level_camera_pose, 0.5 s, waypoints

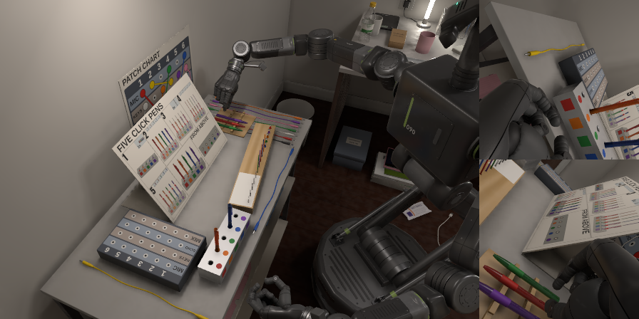R -49 835 1149, -18 96 -21, -35 -26 -90, 5, tips 15 33 125, 15 61 125, 6 43 74, -10 40 66, -22 39 60. L 57 853 432, -36 3 93, 87 -36 35, 4, tips 17 -33 107, 18 -61 108, 6 -43 75, -10 -40 66, -21 -39 60. Base. Camera 1695, 0 70 71, 100 0 0
R488709537482596479465474410005t500500500i500500500m500500500r500500500l500500500 L514713358464503593587464535004t500500500i500500500m500500500r500500500l500500500 B500500500

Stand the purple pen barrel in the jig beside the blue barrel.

R484714544490596476463474411005 L514713358464502593587464535004i499500500m500499500l501500500
